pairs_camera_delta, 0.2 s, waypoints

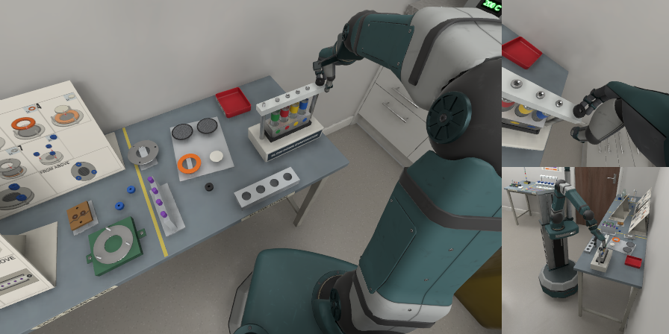R 224 -256 693, 13 51 85, -12 -85 52, 40, tips 16 22 124, 25 80 126, 6 74 125. Base. Camera 1462, 0 -53 -85

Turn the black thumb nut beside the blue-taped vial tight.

position x=-6 y=-25 z=+17 rotation rx=-0.1 ry=-0.7 rz=-1.2 grip=-6 thumb thumb_x=+0 thumb_y=+0 thumb_z=+0 index index_x=-2 index_y=-8 index_z=-1 middle middle_x=+0 middle_y=-2 middle_z=+0 | base forward=+0 left=+0 turn_left=-0.1
